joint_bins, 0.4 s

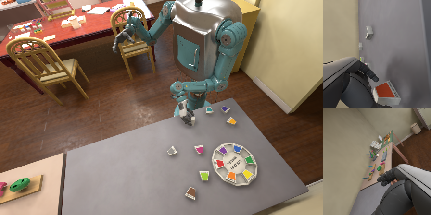R joints 21 37 4 139 56 -65 100, 465 -174 406, 32 94 -14, 92 -34 -20, 96, tips 15 -12 123, 21 106 124, 4 106 125. L joints 4 1 -23 107 -54 -109 30, 340 280 36, -40 50 -77, -78 -62 0, 40, tips 15 -9 124, 15 -85 126, 6 -44 74. Torso joints 333. Base. Camera 733 652 867, -29 -54 -79, -80 59 -11

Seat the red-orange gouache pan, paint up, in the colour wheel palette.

128 128 128 128 128 128 128 255 128 128 128 128 128 128 128 128 128 125 130 130 127 130 132 131 51 128 117 128 128 140 128 128 128 128 128 128 128 128
